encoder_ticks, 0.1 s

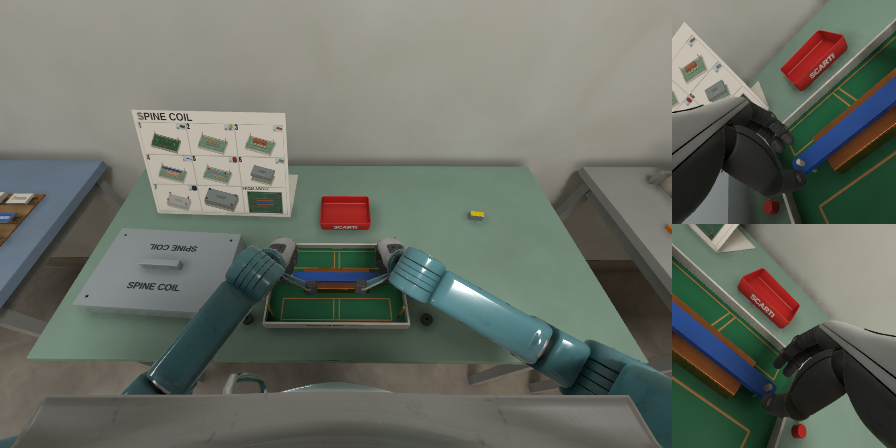R joints 21 28 -56 113 0 -80 61, 395 -112 86, 0 0 -100, 100 -1 0, 34, tips 15 22 124, 24 71 125, 6 72 125. L joints 5 13 -34 113 -9 -78 37, 395 111 85, 0 0 -100, -100 1 0, 34, tips 15 -22 124, 24 -72 126, 6 -71 125. Torso joints 459. Base. Head 0 53. Camera 101 0 667, 60 0 -80, 0 -100 0
2286,2364,1416,3332,2044,1134,2737,34,15,22,124,24,71,125,6,72,125,2105,2192,1660,3331,1940,1163,2465,34,15,-22,124,24,-72,126,6,-71,125,459,0,0,2048,2049,2655

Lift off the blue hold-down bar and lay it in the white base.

2282,2365,1414,3323,2040,1146,2739,34,15,21,124,24,71,125,6,72,125,2102,2192,1659,3321,1937,1175,2468,35,15,-22,124,24,-72,125,6,-71,125,459,0,0,2048,2048,2656
